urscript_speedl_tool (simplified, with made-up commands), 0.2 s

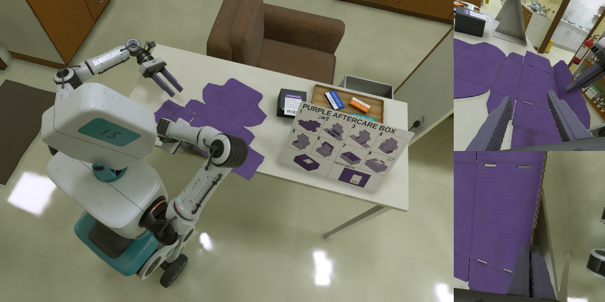R -113 1117 582, 19 94 29, -52 34 -78, 3. L -171 1067 811, 71 36 -60, -40 -51 -77, 60. Base. Camera 1165, 4 90 44, 100 -5 0

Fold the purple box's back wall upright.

right: speedl(in_tool([0.027, -0.005, -0.091, 0.00, 0.00, 0.00]), a=5)
right: rq_move(255)
left: speedl(in_tool([0.003, 0.004, -0.083, -0.13, 0.02, -0.74]), a=5)
left: rq_move(135)
set_base([0.000, 0.000, 0.00])
